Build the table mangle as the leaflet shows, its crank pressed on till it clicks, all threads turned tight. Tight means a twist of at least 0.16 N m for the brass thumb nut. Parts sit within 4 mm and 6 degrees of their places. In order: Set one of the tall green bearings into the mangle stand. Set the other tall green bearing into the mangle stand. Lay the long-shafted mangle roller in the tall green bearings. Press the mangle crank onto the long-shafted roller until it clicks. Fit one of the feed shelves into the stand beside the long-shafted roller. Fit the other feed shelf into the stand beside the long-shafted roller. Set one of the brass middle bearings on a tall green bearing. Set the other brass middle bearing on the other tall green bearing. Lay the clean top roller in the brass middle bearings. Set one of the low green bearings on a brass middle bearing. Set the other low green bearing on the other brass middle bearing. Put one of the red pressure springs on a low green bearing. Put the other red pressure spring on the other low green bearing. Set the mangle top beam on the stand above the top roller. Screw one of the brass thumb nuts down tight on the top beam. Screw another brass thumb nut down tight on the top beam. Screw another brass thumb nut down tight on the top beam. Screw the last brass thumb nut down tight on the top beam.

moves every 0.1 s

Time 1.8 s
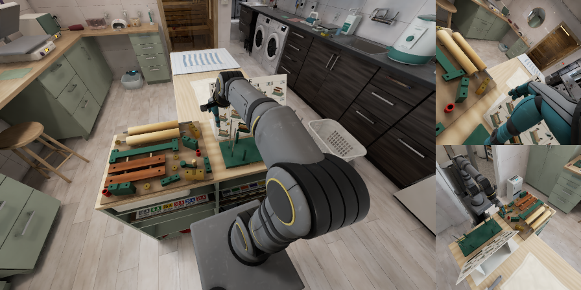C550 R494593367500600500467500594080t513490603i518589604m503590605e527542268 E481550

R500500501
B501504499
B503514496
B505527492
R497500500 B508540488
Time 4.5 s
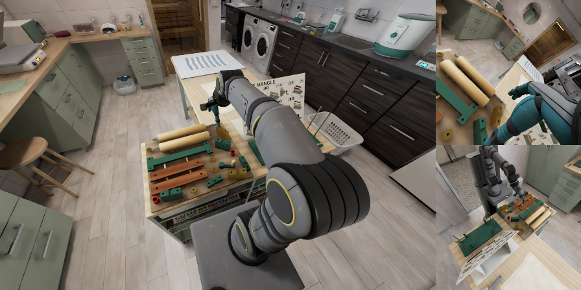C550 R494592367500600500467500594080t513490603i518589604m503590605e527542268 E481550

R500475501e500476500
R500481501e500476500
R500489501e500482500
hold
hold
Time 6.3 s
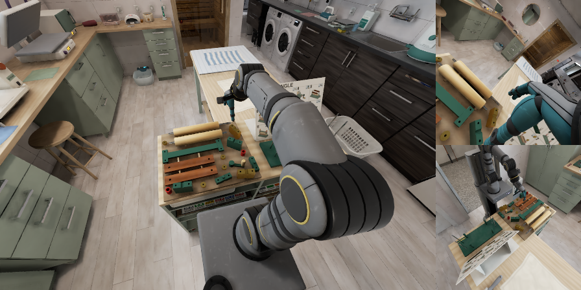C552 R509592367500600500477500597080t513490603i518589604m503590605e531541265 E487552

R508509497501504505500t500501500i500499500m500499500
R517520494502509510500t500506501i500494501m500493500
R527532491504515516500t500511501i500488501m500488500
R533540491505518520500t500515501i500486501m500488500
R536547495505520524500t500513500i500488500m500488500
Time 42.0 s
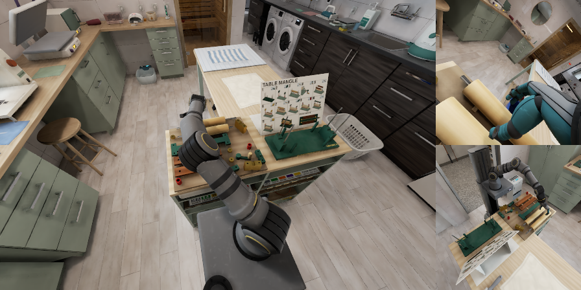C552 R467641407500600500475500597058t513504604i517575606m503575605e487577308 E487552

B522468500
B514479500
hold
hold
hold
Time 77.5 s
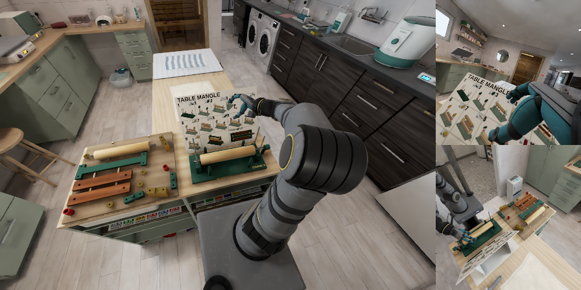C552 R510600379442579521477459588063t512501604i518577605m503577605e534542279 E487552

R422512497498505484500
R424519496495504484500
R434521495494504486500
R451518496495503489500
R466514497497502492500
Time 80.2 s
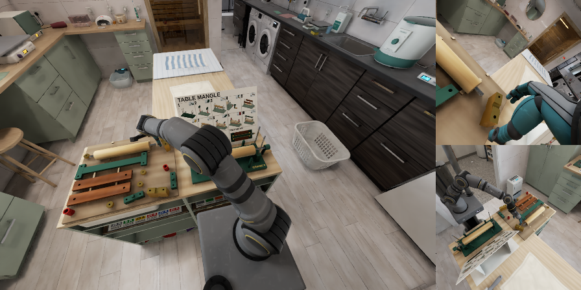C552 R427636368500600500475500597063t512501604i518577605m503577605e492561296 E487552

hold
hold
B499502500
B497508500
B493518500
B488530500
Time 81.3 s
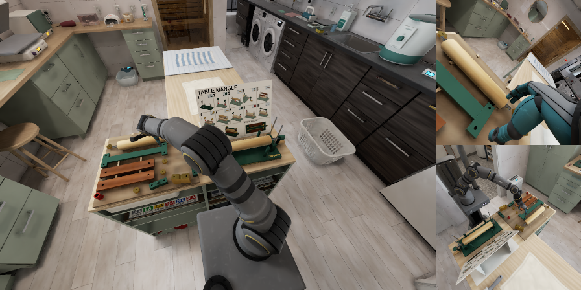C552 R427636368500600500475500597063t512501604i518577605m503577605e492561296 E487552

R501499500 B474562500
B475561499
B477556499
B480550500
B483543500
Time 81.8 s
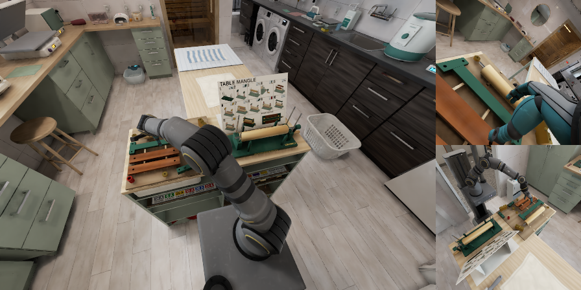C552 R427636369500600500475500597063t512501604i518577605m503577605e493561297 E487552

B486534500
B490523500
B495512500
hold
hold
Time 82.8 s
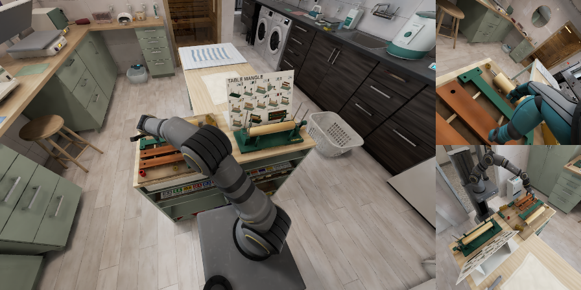C552 R427636369500600500475500597063t512501604i518577605m503577605e492561296 E487552

R501508500
R500517500
R499526500
R499530500
R500529500
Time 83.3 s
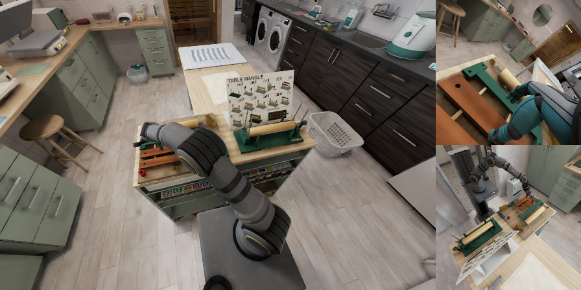C552 R426645368500600500475500597063t512501604i518577605m503577605e489564297 E487552

R501525501
R501517500
R501510500
R501504500
hold
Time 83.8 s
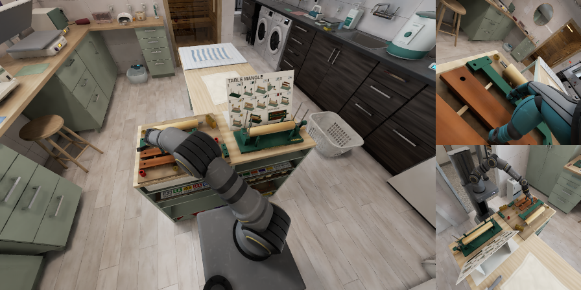C552 R426652368500600500475500597063t512501604i518577605m503577605e487567298 E487552

R501500501
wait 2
R501506500t500507500i500496500m500495500
R502513500500500499500
R502517500i500495500m500495500
R501515501t500506500i500495500m500495500
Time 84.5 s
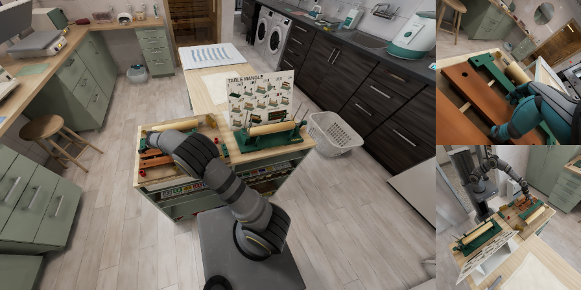C552 R427656368501600500475500597053t512507604i518573605m503573605e485569298 E487552

R501509501t500505500m500495500
Rt500505500i500495500m500495500
R501500500t500504500i500495500m500495500
Rt500500501i500495500m500495500
Ri501500500m500499500
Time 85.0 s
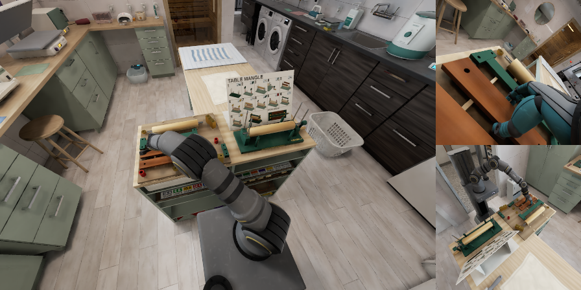C552 R427659368501600500475500597044t512511604i518568605m503567605e484570298 E487552

Rt501508499i500496499m500499499
Rt501518497i500492499m500497499
Rt502523495i499487498m500494499
Rt501520496
R502497501t501520496i499485498m500491499
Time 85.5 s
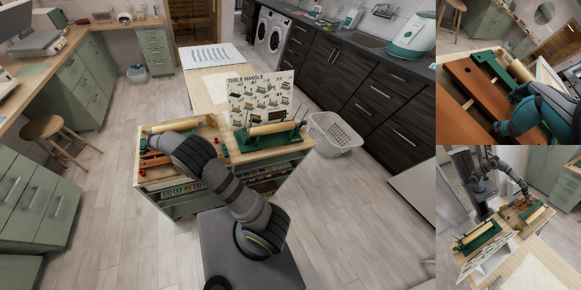C552 R427659368501600500475500597041t513514604i518567605m503567605e484570298 E487552

R505486503m500491498
R512474506
R528471513
R545475521
R555480526
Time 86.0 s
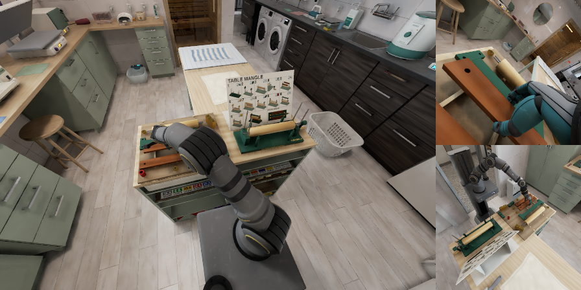C552 R433651371501600500475500597040t513513604i517566605m503566605e491564299 E487552

R558481528
R558481528500501500500
R559481528
R558481528
R558482527
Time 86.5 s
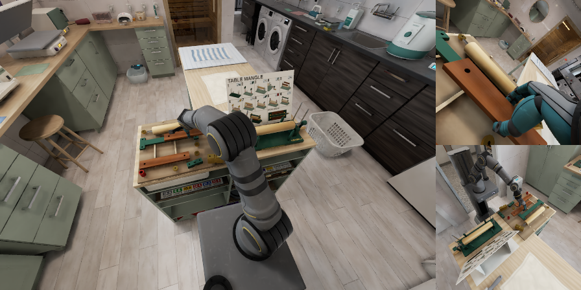C552 R461642385500600500475500597040t513513604i517566605m503566605e507556303 E487552

R558482527
R559482527
R559483527
R560485526500501500500
R561488524
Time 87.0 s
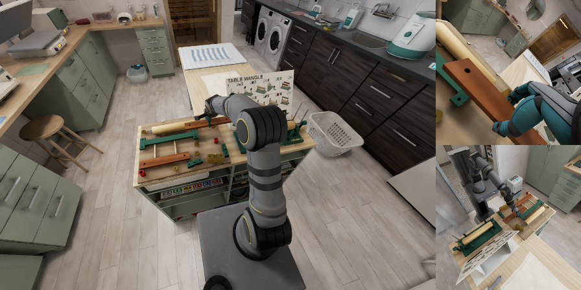C552 R488634397500600500476500597040t513513604i517566605m503566605e522554306 E487552

R562491523
R562494521
R563496521
R563498520
R564500518t500521495i500486497
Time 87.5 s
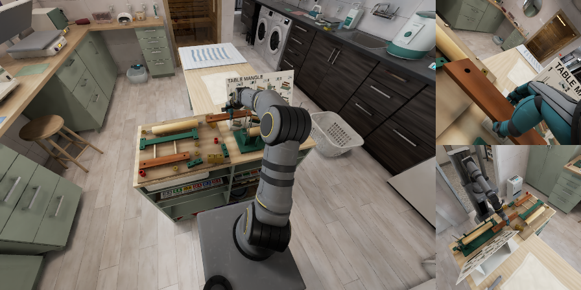C552 R516631407500600500476500597040t513513604i517566605m503566605e537557310 E487552

R564500517
R564499517500501500500e533518509
R564499514
R565500510
R564500500
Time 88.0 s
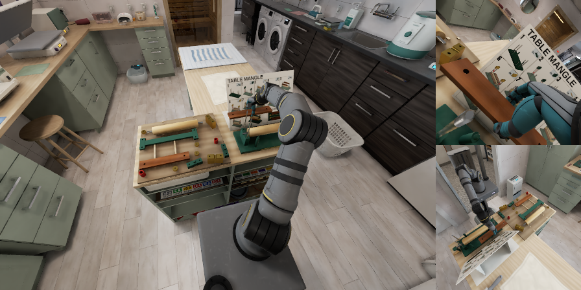C552 R546632414500600500477500597040t511513604i518565605m503566605e551565314 E487552

R562500492
R554503486
R542507485
R524508490
R510506495
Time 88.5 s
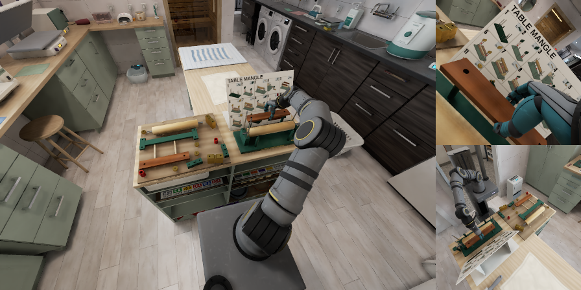C552 R568633410500600500477500597040t511513604i518565605m503566605e561568310 E487552

hold
Rt503522496i500487498m500493499
hold
hold
hold
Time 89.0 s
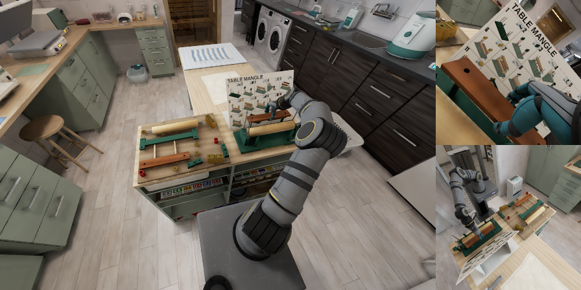C552 R569635409500600500477500597040t512513604i518566605m503567605e562568310 E487552

hold
R499500500
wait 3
R499500500
R499502500
R499503500500501500500
R500505500501501500500
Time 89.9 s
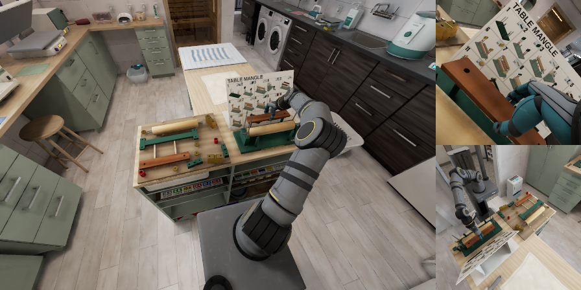C552 R568636409500600500477500597040t512513604i518566605m503567605e562568310 E487552

R500505500
R500506500
R499506500
R499506500
R499505500
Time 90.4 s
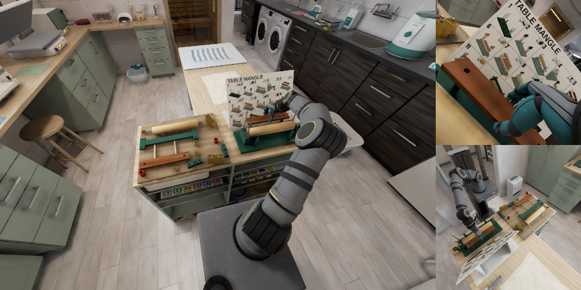C552 R568639409500600501478499598040t512513604i518566605m503567605e562569310 E487552

R500505500
R500505500
R500506500
R500505500
hold
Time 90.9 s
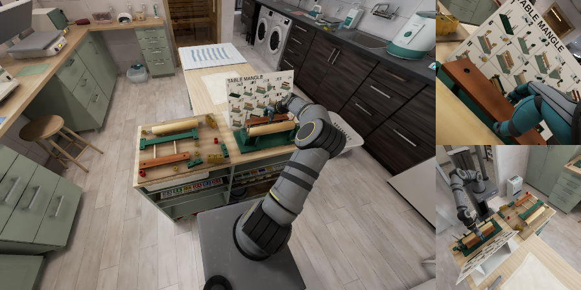C552 R568641409500600501478499598040t512513604i518566605m503567605e562570311 E487552

R499501500
hold
hold
R500500500t502516497i499490498m500494498
Rt501506500i500497500m500498500
Rt500499500i500501500m500501500
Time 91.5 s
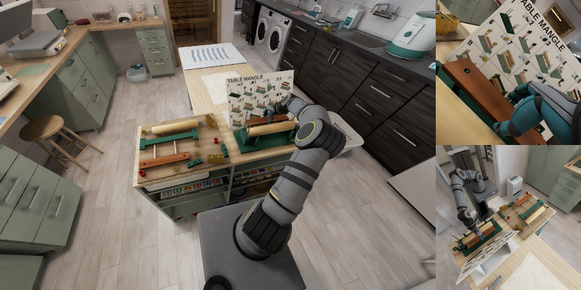C552 R568642409500600501478499598041t512513604i518566605m503567605e563570311 E487552

Rt500499500i500501500
Rt500498500i500502500m500502500
Rt500498500i500502500m500503500
Rt500494500i500505500m500505500
Rm500504500
Rt501494500i500502500m500502500
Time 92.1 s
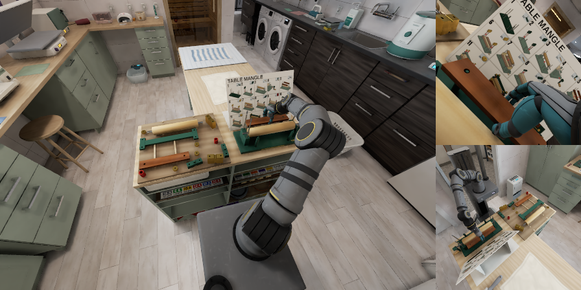C552 R568642409500600501478499598050t512510605i518572605m503572606e563570311 E487552

Rt501494500
hold
R500500500t501493500
R499499500t501493499
R500494500m501499500
R500488499
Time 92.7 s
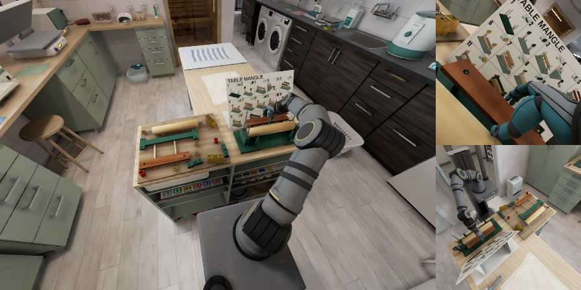C552 R568641409500600501478499598052t513507604i518572605m503572606e562570311 E487552

R500484499t501495500
R500483499t500500501
R500488500t500503501
Rt499504500
hold
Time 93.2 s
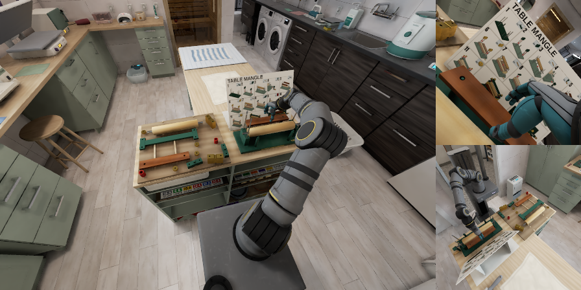C552 R568635409500600501478499598053t513506604i518572605m504572606e561568310 E487552

hold
Rt500501500
R498499501t500497500i500503500m500503500
R488494504t500495500i500505500m500506500
R474487509
R458479516
R446473520
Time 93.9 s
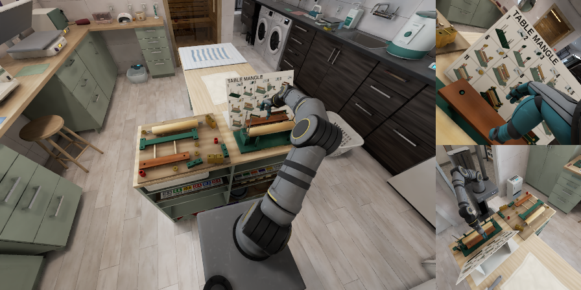C552 R560631412500600501478499598062t512502604i518576606m504577606e557566312 E487552

R438471521
R434472518
R431479509
R429487498500499500500
R431498484
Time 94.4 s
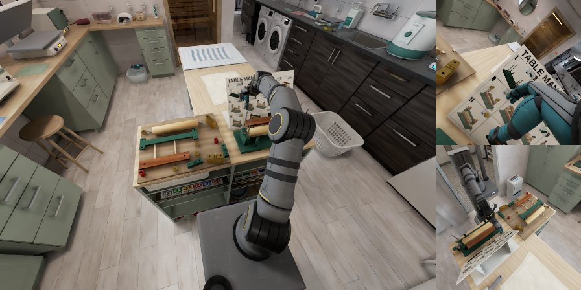C552 R530621418500600501478499597062t512502604i518577605m504577606e542563315 E487552

R434508472
R438515464
R441519460
R442520459
R442521459499499500500
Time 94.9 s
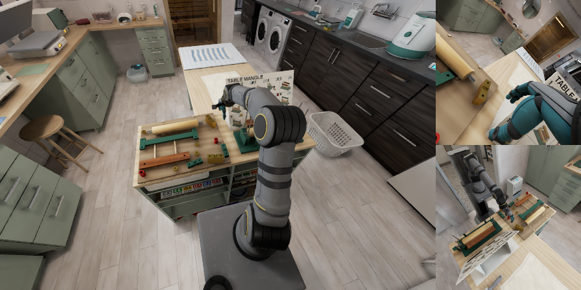C552 R504626404501600501477499597062t512502604i518577605m504577606e529554306 E487552

R442521459
R443521459
R443520459500499501500
R443520459e471499486
R442521459e470502487
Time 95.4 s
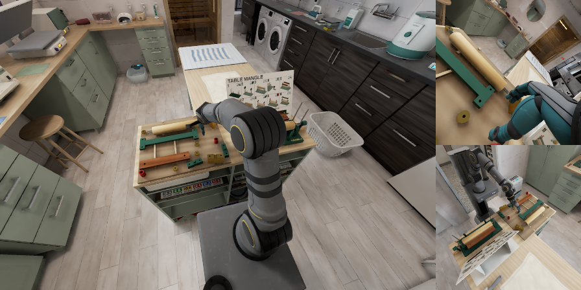C552 R475637384500600501476499597062t512502604i518577605m504577606e516551299 E487552

R442521459
R441520459
R442521458
R442520458
R443520459499499500500
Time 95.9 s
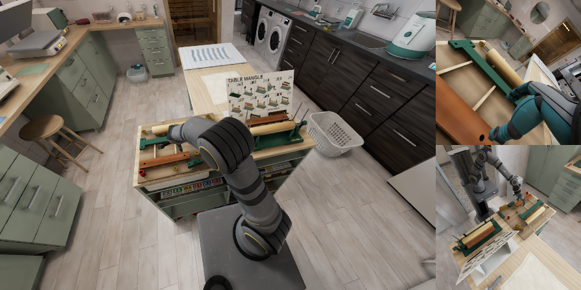C552 R448646365500600501476499597062t512502604i518577605m504577606e500554293 E487552

R449518464
R458516470
R473510480500500501500
R487505490
R496501497
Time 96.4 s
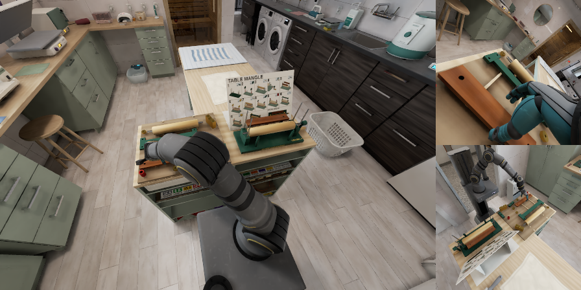C552 R431652352500600500475500597062t512502604i518577605m504577606e490559289 E487552

hold
hold
hold
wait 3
R503499501
hold
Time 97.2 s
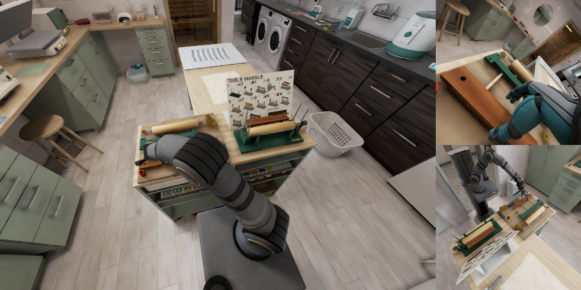C552 R430653352500600500475500597062t512502604i518577605m504577606e490559289 E487552

hold
hold
hold
R501507501t500506500i500496500m500495500
R501513501
R501517501500499500500t500506500i500496500
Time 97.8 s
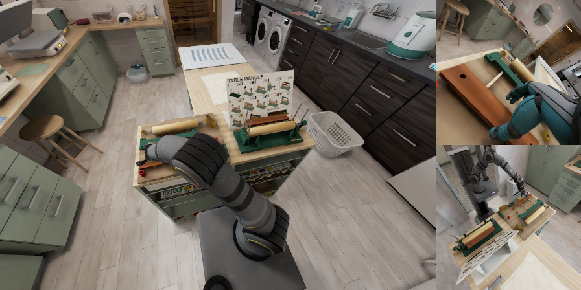C552 R431655352500600500475500597056t513505604i518574605m504574606e489560289 E487552

R501515500t500505500i500496500m500495500
R501509500t500505500i500496500m500495500
R501504500t500505500i500496500m500495500
Rt500504500i500495500m500495500
Rt500504500i500495500m500495500
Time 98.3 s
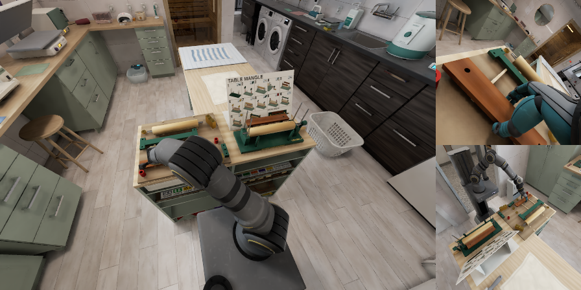C552 R431659352500600500474500597045t513511604i518569605m504569606e487562289 E487552

Rt500499500i500495500m500500499
Rt500504500i500498500m500499499
Rt501513498i500494499m500496499
Rt502522496i500490498m500493499
Ri500488498
R501497501t501521496i499486498m500491499
